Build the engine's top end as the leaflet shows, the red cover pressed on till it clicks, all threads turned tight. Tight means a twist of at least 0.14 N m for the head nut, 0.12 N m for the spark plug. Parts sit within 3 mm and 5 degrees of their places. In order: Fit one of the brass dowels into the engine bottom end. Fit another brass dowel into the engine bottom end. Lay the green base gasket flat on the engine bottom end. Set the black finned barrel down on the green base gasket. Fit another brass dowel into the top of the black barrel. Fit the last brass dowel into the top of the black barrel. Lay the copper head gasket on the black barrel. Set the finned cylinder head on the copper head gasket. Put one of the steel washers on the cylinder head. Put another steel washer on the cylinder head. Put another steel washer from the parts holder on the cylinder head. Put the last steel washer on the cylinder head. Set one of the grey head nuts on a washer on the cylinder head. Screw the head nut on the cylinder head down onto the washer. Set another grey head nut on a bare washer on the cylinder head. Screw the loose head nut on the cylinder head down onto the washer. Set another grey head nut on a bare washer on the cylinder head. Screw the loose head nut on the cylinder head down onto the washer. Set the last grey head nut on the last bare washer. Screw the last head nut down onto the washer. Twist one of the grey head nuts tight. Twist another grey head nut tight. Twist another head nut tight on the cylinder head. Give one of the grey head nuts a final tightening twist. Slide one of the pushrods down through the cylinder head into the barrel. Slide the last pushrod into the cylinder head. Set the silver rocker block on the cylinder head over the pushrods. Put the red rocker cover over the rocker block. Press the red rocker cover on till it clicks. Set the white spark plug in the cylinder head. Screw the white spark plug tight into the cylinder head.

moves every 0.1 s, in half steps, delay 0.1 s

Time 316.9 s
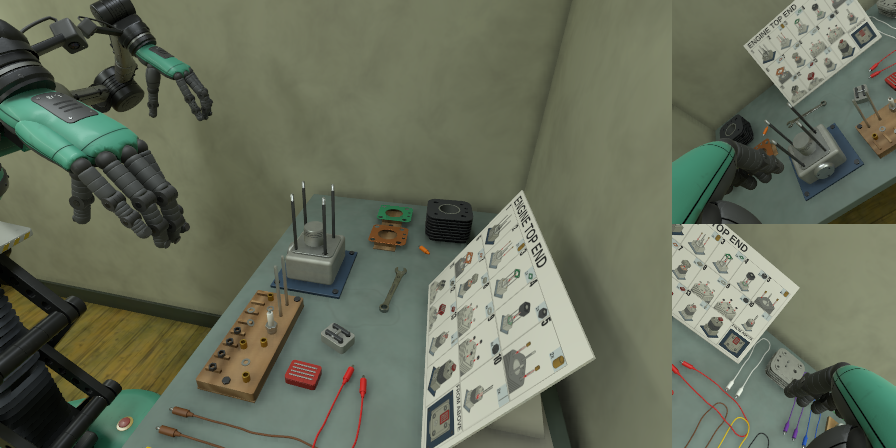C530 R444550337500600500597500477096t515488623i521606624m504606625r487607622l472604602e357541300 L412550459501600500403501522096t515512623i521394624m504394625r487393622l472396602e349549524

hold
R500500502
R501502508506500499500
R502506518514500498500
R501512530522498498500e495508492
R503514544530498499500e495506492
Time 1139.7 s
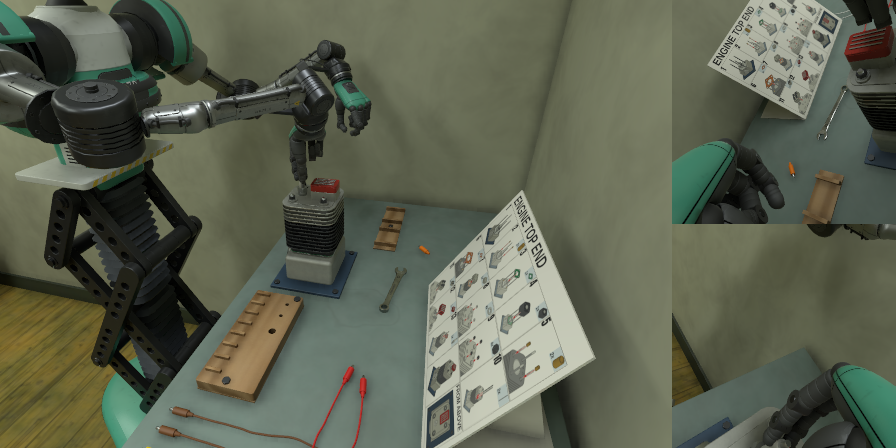C530 R478584447499600499477501597002t514538624i524554625m506557626r490541556l478541551e420535378 L507577505500600502443498582010t518471606i518436608m507456574r490460566l479461559e426564556

R496500500t502511496
R496500498500514500500
R498500498500556500500t503512496
R498498498500592498500i499496498
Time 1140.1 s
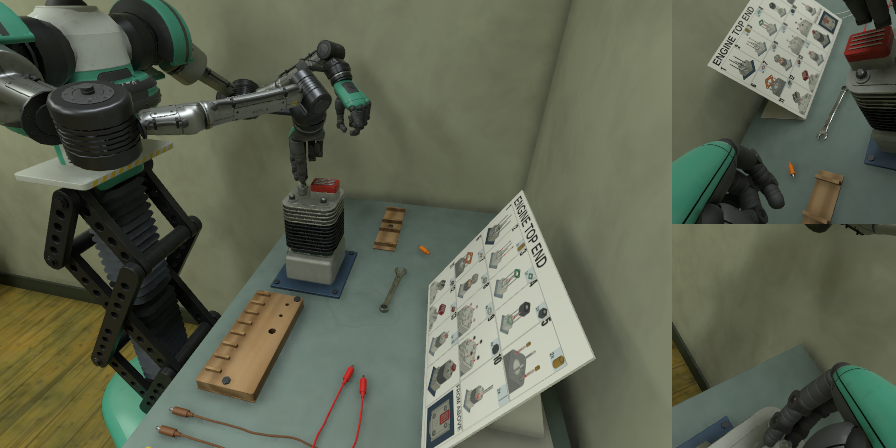C530 R478584447499600499485501599001t513538624i523553625m505556626r490543556l478541551e419535377 L507577505500600502443498582010t518471606i518436608m507456574r490460566l479461559e426564556

R498498498500602498500
R500498500502596498500t505513496m500489495
R500498500502568500500t506514495i499496498m500487493
R502496500502532500500t505510497i499498500m500488494
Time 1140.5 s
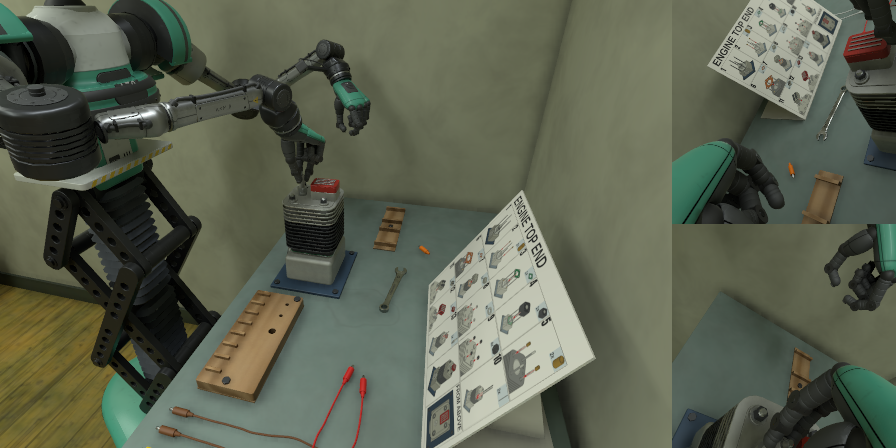C530 R477584447500600499551501586000t512540624i523551624m505558627r490543556l478541551e412534365 L506577505500600502443499582010t518471606i518436608m507456574r490460566l479461559e426564556

Ri500499500m500487494
Rt506512496m500486493
Rt506514495i499498499m500485493
R500498500498528500500t506515495e496514500
R500498500498566500500m498487494e494524503
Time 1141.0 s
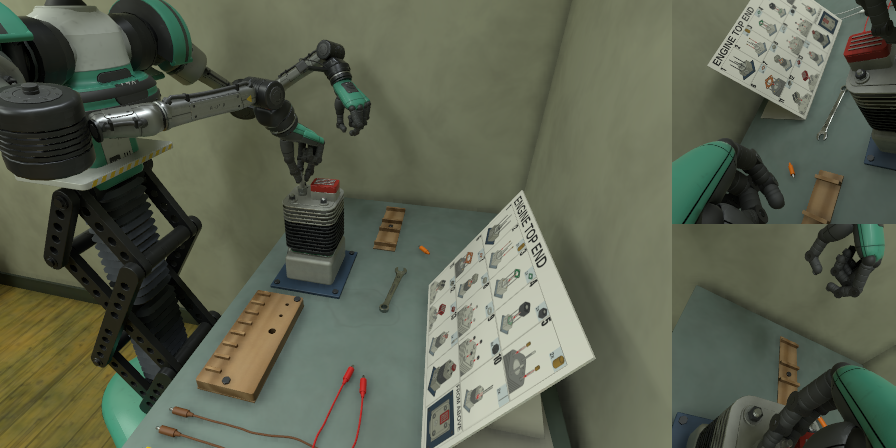C530 R477584447499600499557501582000t513539624i524550624m507559627r490543556l478541551e411533363 L506577505500600502443499582010t518471606i518436608m507456574r490460566l479461559e426564556

R500498500500594500500t506513496i499499500
R502498500500608500500t507509497i500502500m498488494
R504498498500614498500m499485492
R506498497500618498500t505509496i500502500
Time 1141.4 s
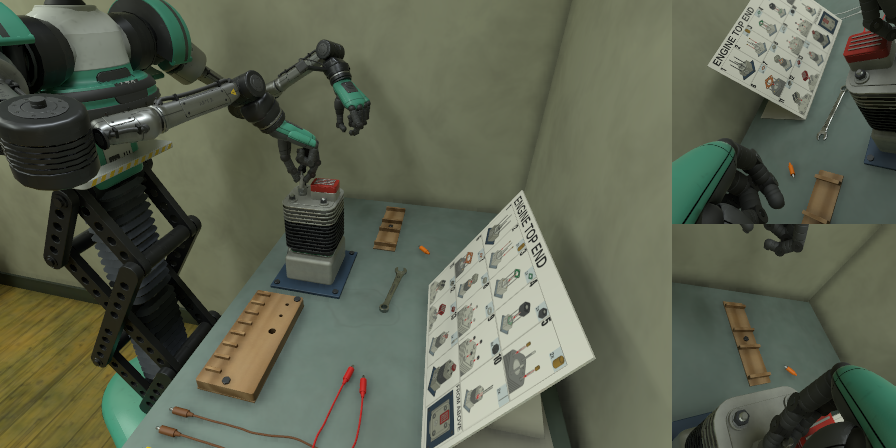C530 R477584447498600499593502537000t513541624i523549624m505560627r490543556l478541551e411537366 L506577505500600502443499582010t518471606i518436608m507456574r490460566l479461559e426564556

R506498495498602498500t502511496i500502501m500483491
R506498495498558498500t502512495
R503498494498520500500t501513495m500486493
Ri501505502
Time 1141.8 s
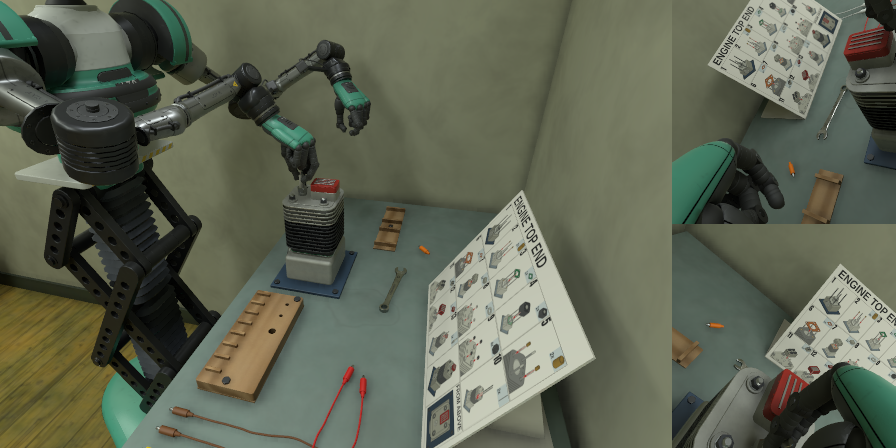C530 R477584448500600499596500473000t516540624i522547622m507559626r490543556l478541551e417541378 L506577505500600502443499582010t518471606i518436608m507456574r490460566l479461559e426564556

hold
R503496492t501508497i500503501m500491496
R505494493502502502500t500501500i500499500m501499500
R505492493t500499500i500500499m501501500
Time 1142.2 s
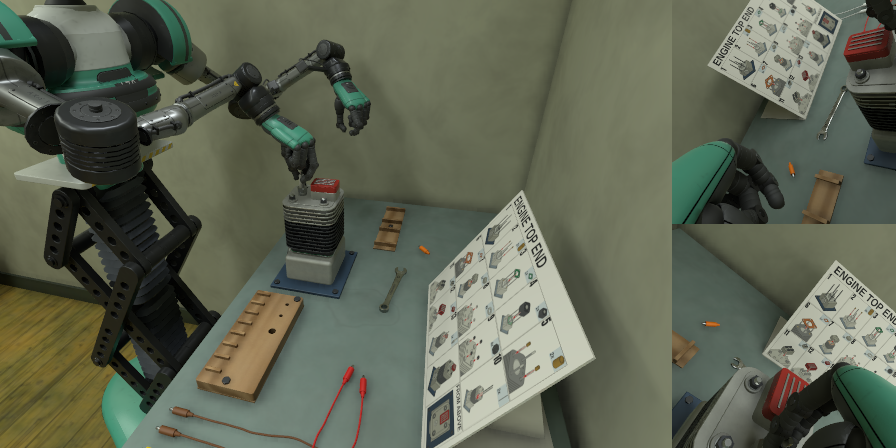C530 R477584448500600499596500471000t515541623i523548623m505559626r490543556l478541551e418541378 L506577505500600502443499582010t518471606i518436608m507456574r490460566l479461559e426564556

R505492493502500502500t500498500i500502500m501502500
R503494494502484500500t501499499i500503500m501502499
R503498492500450500500t500498500i500504501m500503500e481486456
R501498492500418500500t500495500i501511502m500504499r500498502l500499501e471482437
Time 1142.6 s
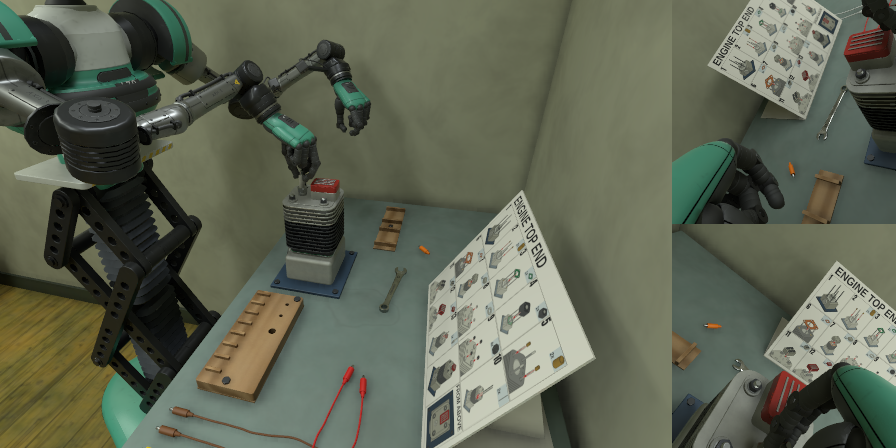C530 R478583448499600500597501474002t515537624i522548622m506561627r490543556l478541551e417541377 L506577505500600502443499582010t518471606i518436608m507456574r490460566l479461559e426564556

R501500492500402500500t500493500i502515502m500502499r500499504l501497503e467482437
R499502492500400500500t500494500i501516502m500500499r500497504l501498505
R500500496502400502500t500497501i500511502r500499506l501499503
R500500500502400502500i500502501r500499503l500500502
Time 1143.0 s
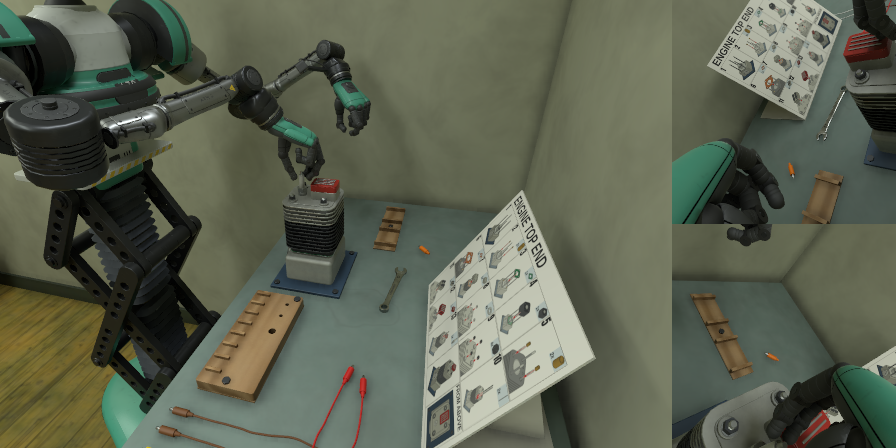C530 R478583447499600499593501536017t515531624i524562624m506564625r490541559l479539554e411537366 L506577504500600502443498582010t518471606i518436608m507456574r490460566l479461559e426564556

R502498502504400500500t500501500i500497500r500500502l500500502
R502498500504400500500i500496500r500500502
R502498500504400500500
R502498500504400500500r500500502l501500502
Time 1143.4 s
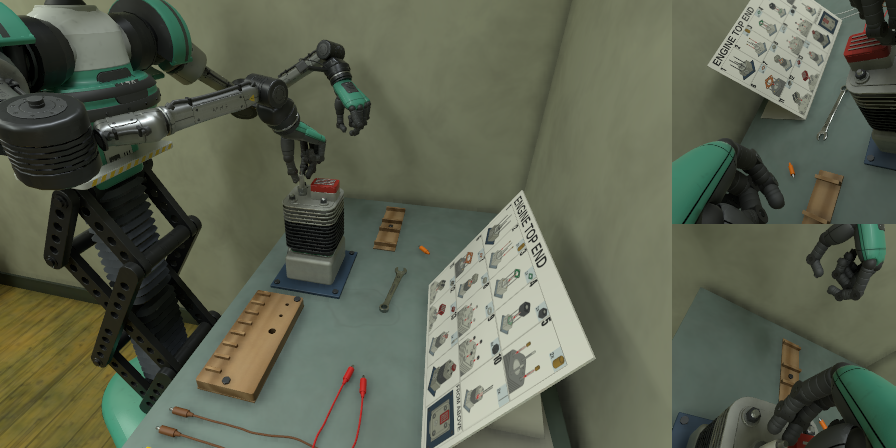C530 R478583447498600499547502588018t515531624i524563625m506564625r490540563l478539557e411537366 L506577505500600502443499582010t518471606i518436608m507456574r490460566l479461559e426564556

R500500502502402500500r500500502
R500500502502416500500
R500498502502452498500l500500501
R500498500500484498500
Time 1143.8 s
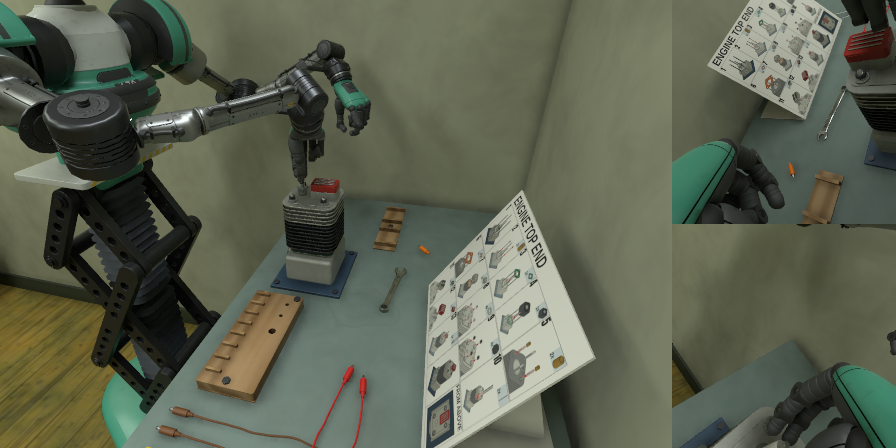C530 R478583447498600500482499598017t515531624i524563625m506564625r490540565l479539559e419538378 L506577505500600502443498582010t518471606i518436608m507456574r490460566l479461559e426564556

hold
R498500498
Rt500495500i500505500m500504500
Rt500494500i500506500m500505500
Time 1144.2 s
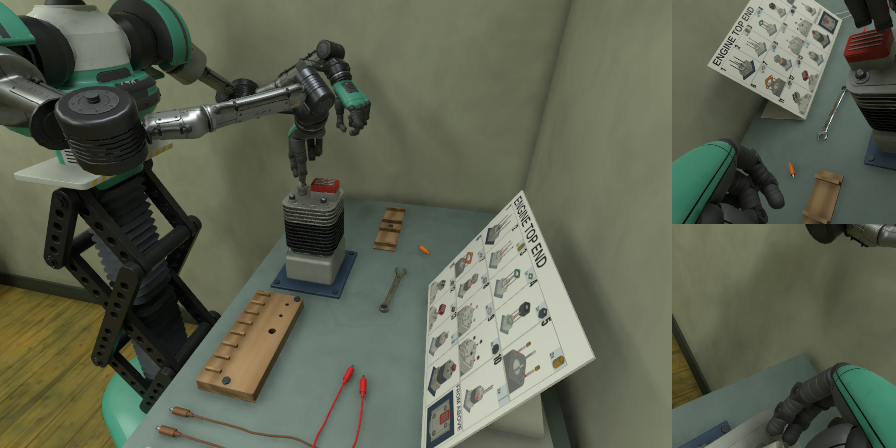C530 R478583447499600500475500597017t515531624i524563625m506564625r490540566l479539559e419538380 L506577505500600502443498582010t518471606i518436608m507456574r490460566l479461559e426564556

hold
hold
R500500500500502500500m500501500
R500504500500508500500
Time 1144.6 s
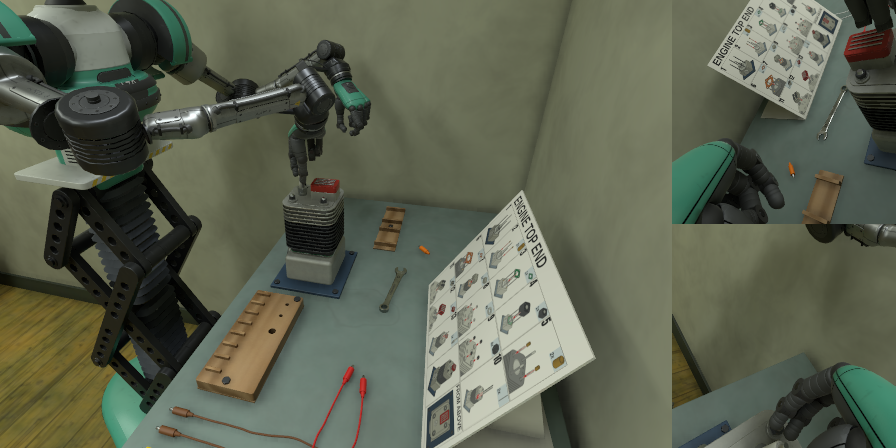C530 R478583447499600500475500597028t515525624i524569625m506568625r490540566l479539559e419538380 L506577505500600502443498582010t518471606i518436608m507456574r490460566l479461559e426564556

R498508500500514500500
R498510500500516500500
R498510498500516500500
R500514498500516500500
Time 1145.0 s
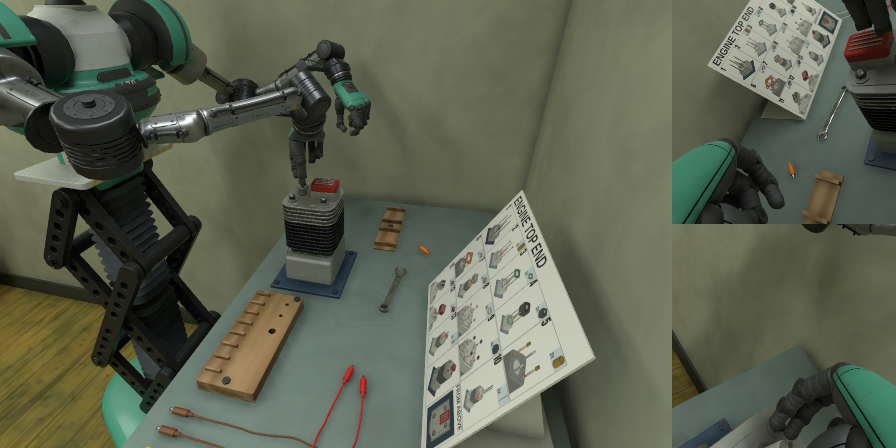C530 R478584447499600500484500599028t515525624i524569625m506569625r490540566l479539559e418539377 L506577505500600502443498582010t518471606i518436608m507456574r490460566l479461559e426564556

R500520500500514500500e493502489
R500526500
R500524500
R498516500
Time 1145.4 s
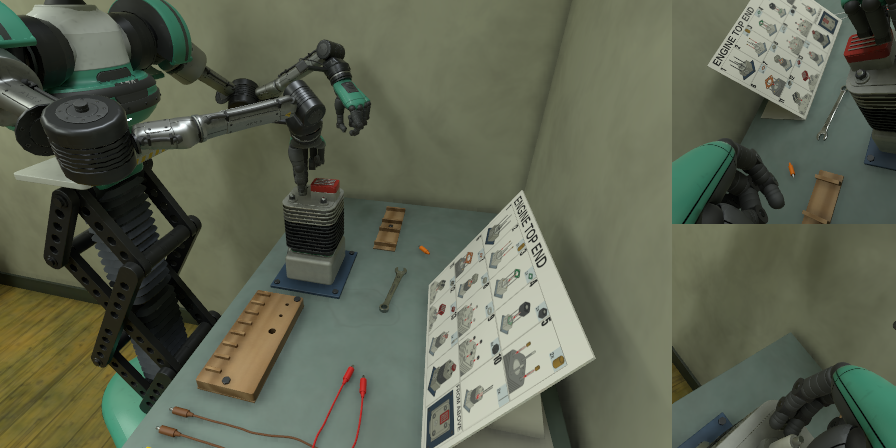C530 R478588447499600500492500600028t515525624i524569625m506569625r490540566l479539559e417540376 L506577505500600502443499582010t518471606i518436608m507456574r490460566l479461559e426564556

hold
hold
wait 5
Rt500504500i500495500m500496500
Rm500495500
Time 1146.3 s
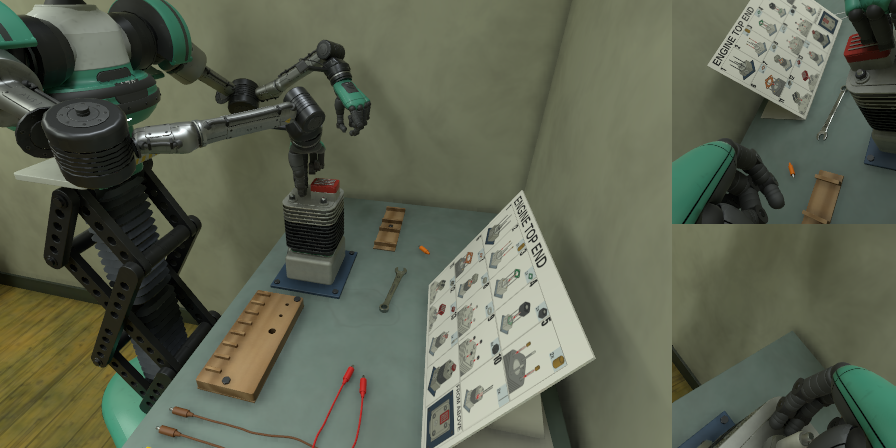C530 R478590447499600500492500600028t515525624i524569625m506569625r490540566l479539559e416541376 L506577505500600502443498582010t518471606i518436608m507456574r490460566l479461559e426564556

Rt500504500i500495500m500495500
Rt500503500i500495500m500495500
Rt500503500i500495500m500499500
R500498500t500503501i500495500
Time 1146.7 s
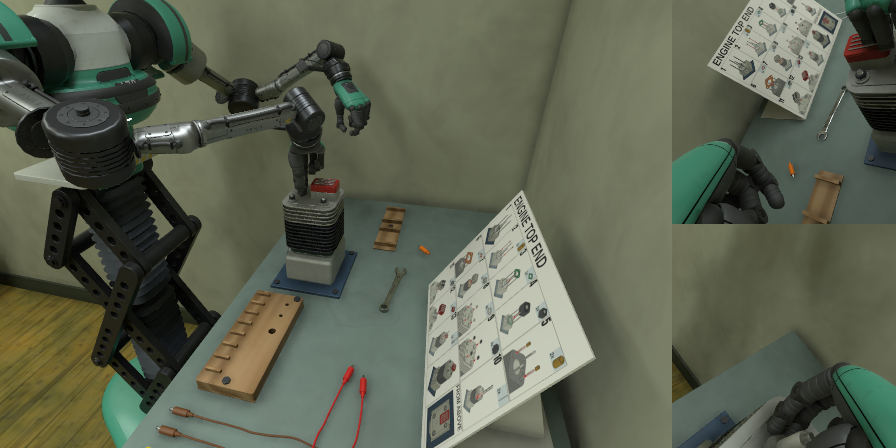C530 R478590447499600500492500600019t515530624i524563625m506564626r490540566l479539559e416541376 L506577505500600502443498582010t518471606i518436608m507456574r490460566l479461559e426564556

Rt500503501
Rt500507498i499495498m500494498
Rt501517494i498491497m499489496r500500497l500501498
Rt503526488i497486494m499485493l501500497
Rt502524490m499487494r500500497l501501497
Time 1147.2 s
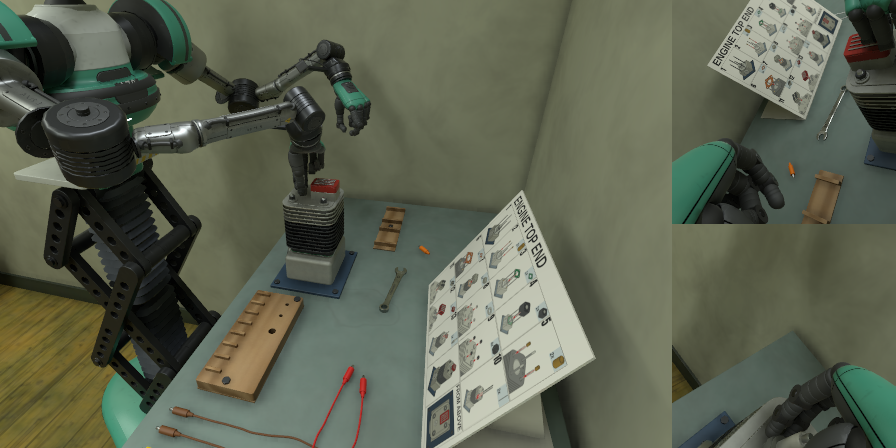C530 R478590447499600500492500600014t516532624i524560625m506563625r490540565l479539559e416541376 L506577505500600502443498582010t518471606i518436608m507456574r490460566l479461559e426564556

Rt501521492i498488496m500488495r500500497l501501498
Rt501522492i498487496m500487495r500500497l501500498
Rt502525490i498486495m500486494l500500498
Rt501521492i498488496m499488495r500500497l500500498
